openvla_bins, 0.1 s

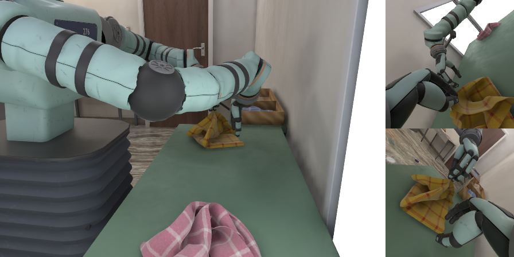R 122 2 812, 1 93 36, 2 -36 93, 31, tips 13 17 105, 18 61 105, 4 61 105. L 57 -64 897, 21 98 1, -55 11 83, 0, tips 14 -36 103, 18 -43 104, 4 -44 105. Base. Camera 297, -1 -96 -29

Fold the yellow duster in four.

129 129 130 128 126 128 92 128 130 128 128 127 128 128 127 128 128 128 128 128 128 128 0 128 128 128 128 128 128 128 128 128 128 128 128
